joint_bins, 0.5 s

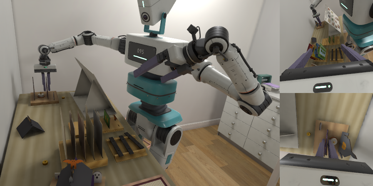R joints 99 76 -117 71 -78 73 -83, 431 -574 894, 2 7 -100, 97 -26 0, 15. L joints 16 76 22 116 136 -94 121, 323 258 1204, 9 -79 -61, -96 9 -26, 128. Torso joints 404. Base. Camera 830 729 1398, -65 -67 -36, -74 67 10

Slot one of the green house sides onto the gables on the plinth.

153 135 144 135 117 166 134 29 128 128 128 128 128 128 128 255 128 128 128 128
